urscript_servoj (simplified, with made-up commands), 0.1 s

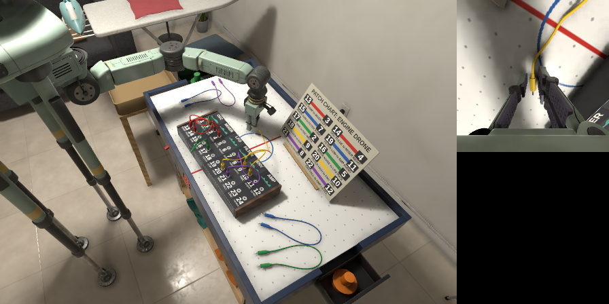R joints 11 88 87 70 93 92 4, 668 -451 778, 0 0 -100, -100 -9 0, 20. Torso joints 607. Base. Camera -47 -921 1660, 48 41 -78, 65 -76 0
servoj([0.1887, 1.5273, 1.5115, 1.2152, 1.6310, 1.6112, 0.0772])
rq_move(213)
set_torso([0.607])
set_base([0.000, 0.000, 0.0000])

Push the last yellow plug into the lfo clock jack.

servoj([0.1915, 1.5301, 1.5151, 1.2162, 1.6346, 1.6134, 0.0734])
rq_move(238)
set_base([0.000, 0.000, -0.0001])
